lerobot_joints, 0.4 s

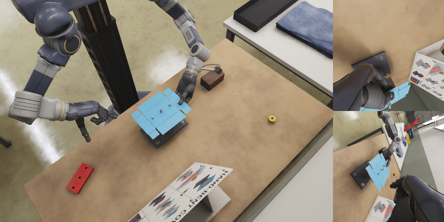R joints 80 62 -47 107 104 -100 -78, 399 -303 269, 49 5 -87, -5 100 3, 69, tips 15 -11 123, 15 103 125, 6 44 74, -10 40 66, -21 39 60. L joints 74 31 -97 104 80 -51 125, 451 7 130, 35 -91 22, -7 21 97, 0, tips 15 -42 124, 18 -53 125, 4 -54 125, -13 -53 121, -27 -50 108. Torso joints 589. Base. Camera 867 -364 1005, -42 30 -86, 67 74 -7
{"right_j1.pos": 79.6, "right_j2.pos": 61.7, "right_j3.pos": -47.2, "right_j4.pos": 106.9, "right_j5.pos": 104.1, "right_j6.pos": -100.5, "right_j7.pos": -77.5, "right_grip.pos": 72, "right_thumb_x.pos": 14.9, "right_thumb_y.pos": -10.5, "right_thumb_z.pos": 123.3, "right_index_x.pos": 15.0, "right_index_y.pos": 103.1, "right_index_z.pos": 124.5, "right_middle_x.pos": 6.0, "right_middle_y.pos": 43.7, "right_middle_z.pos": 74.2, "right_ring_x.pos": -10.0, "right_ring_y.pos": 39.9, "right_ring_z.pos": 66.3, "right_little_x.pos": -21.4, "right_little_y.pos": 38.6, "right_little_z.pos": 59.7, "left_j1.pos": 74.3, "left_j2.pos": 30.7, "left_j3.pos": -97.0, "left_j4.pos": 104.2, "left_j5.pos": 80.1, "left_j6.pos": -51.2, "left_j7.pos": 125.2, "left_grip.pos": 0, "left_thumb_x.pos": 14.9, "left_thumb_y.pos": -42.1, "left_thumb_z.pos": 123.9, "left_index_x.pos": 18.3, "left_index_y.pos": -53.1, "left_index_z.pos": 124.6, "left_middle_x.pos": 4.4, "left_middle_y.pos": -53.6, "left_middle_z.pos": 124.5, "left_ring_x.pos": -12.8, "left_ring_y.pos": -53.2, "left_ring_z.pos": 120.7, "left_little_x.pos": -27.5, "left_little_y.pos": -50.4, "left_little_z.pos": 108.4, "t1.pos": 589.5, "forward.pos": 0.0, "left.pos": 0.0, "turn_left.pos": 0.0}

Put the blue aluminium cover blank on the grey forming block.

{"right_j1.pos": 85.4, "right_j2.pos": 58.1, "right_j3.pos": -51.3, "right_j4.pos": 94.1, "right_j5.pos": 100.6, "right_j6.pos": -102.2, "right_j7.pos": -67.4, "right_grip.pos": 50, "right_thumb_x.pos": 15.0, "right_thumb_y.pos": 6.2, "right_thumb_z.pos": 126.0, "right_index_x.pos": 15.2, "right_index_y.pos": 89.8, "right_index_z.pos": 127.6, "right_middle_x.pos": 6.0, "right_middle_y.pos": 43.7, "right_middle_z.pos": 72.1, "right_ring_x.pos": -10.0, "right_ring_y.pos": 40.9, "right_ring_z.pos": 64.3, "right_little_x.pos": -21.4, "right_little_y.pos": 39.6, "right_little_z.pos": 57.7, "left_j1.pos": 73.8, "left_j2.pos": 30.5, "left_j3.pos": -96.9, "left_j4.pos": 104.3, "left_j5.pos": 79.7, "left_j6.pos": -51.1, "left_j7.pos": 125.8, "left_grip.pos": 3, "left_thumb_x.pos": 15.1, "left_thumb_y.pos": -38.4, "left_thumb_z.pos": 124.3, "left_index_x.pos": 17.9, "left_index_y.pos": -57.5, "left_index_z.pos": 124.9, "left_middle_x.pos": 4.3, "left_middle_y.pos": -57.8, "left_middle_z.pos": 124.4, "left_ring_x.pos": -12.8, "left_ring_y.pos": -57.3, "left_ring_z.pos": 120.8, "left_little_x.pos": -27.2, "left_little_y.pos": -54.3, "left_little_z.pos": 108.3, "t1.pos": 589.4, "forward.pos": 0.0, "left.pos": 0.0, "turn_left.pos": 0.0}
